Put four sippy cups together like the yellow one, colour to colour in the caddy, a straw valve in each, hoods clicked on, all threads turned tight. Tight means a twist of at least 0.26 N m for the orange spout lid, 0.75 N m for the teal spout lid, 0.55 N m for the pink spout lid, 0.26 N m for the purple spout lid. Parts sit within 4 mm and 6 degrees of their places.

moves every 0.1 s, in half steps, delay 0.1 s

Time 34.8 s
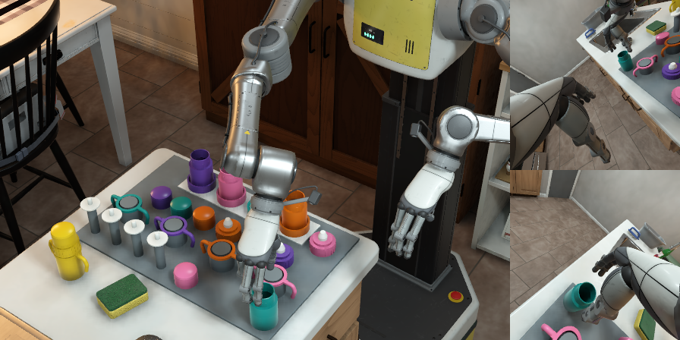C539 R494812541500600501459501409080t511503634i526599636m507599636r489544571e500746651 L570798561500600500563500578104t509510633i525388635m507387635r489387631e675758587

hold
hold
hold
R501496510
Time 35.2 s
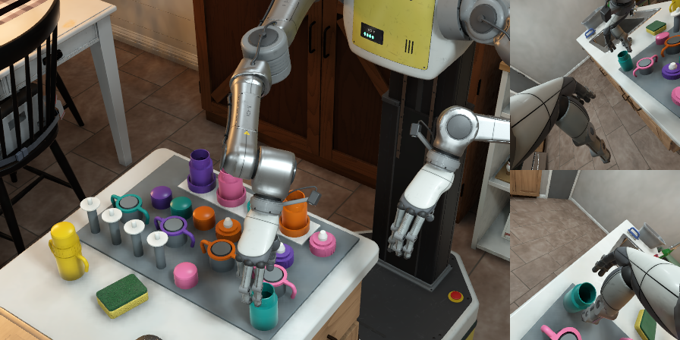C539 R494812541500600500459500409080t511503634i526599636m507599636r489544571e500747651 L570798561500600500563500578104t509510633i525388635m507387635r489387631e675758587

R501496512
hold
R501496508
hold
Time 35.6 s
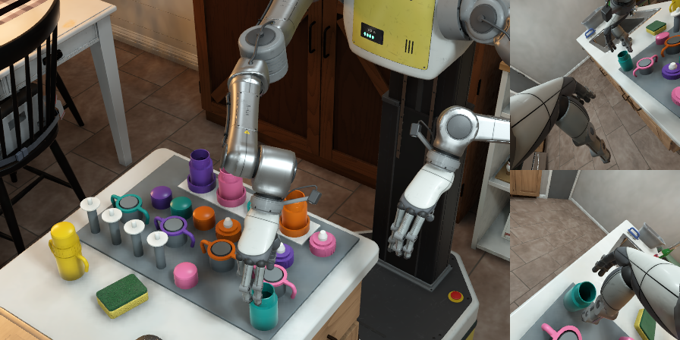C539 R495812542500600500459500409080t511503634i526599636m507599636r489544571e498746652 L570798561500600500563500578104t509510633i525388635m507387635r489387631e675758587

Rt500499500i500501500
R500502506t500503500i500498500m500497500
R500512506t501506500i500494500m500493500
R501522508t502510500i500491500m500490500
R502528508t502510500i500490500m500489500
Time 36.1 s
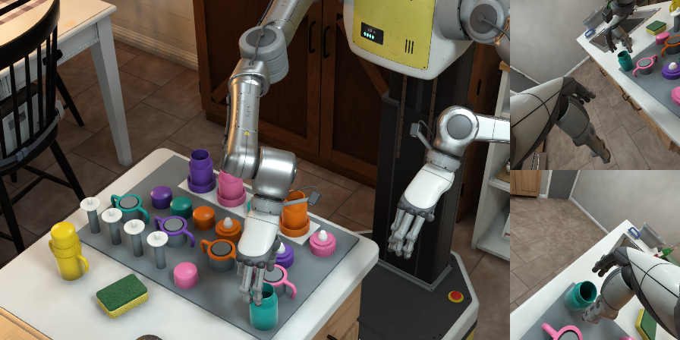C539 R495813542500600500459500409075t511505634i526597636m507596636r489544571e499747652 L570798561500600500563500578104t509510633i525388635m507387635r489387631e675758587

R500526506t502510500i500490499m500489499
R500518506t502510500i500489499m500489499
R500510506t502509500i500489500m500489500
Rt501509500i500489500m500495500
